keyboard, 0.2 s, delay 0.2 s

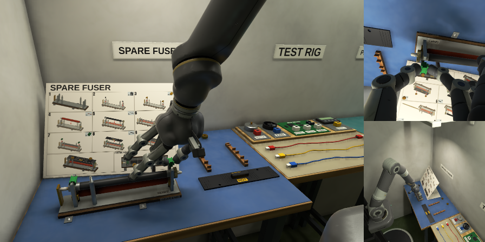R -18 324 496, -17 93 33, -92 -3 -40, 11, tips 0 -19 176, 30 109 169, 0 16 178, -30 110 168. Camera 440, 1 39 92, 100 -3 0

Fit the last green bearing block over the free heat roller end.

> f7 x11
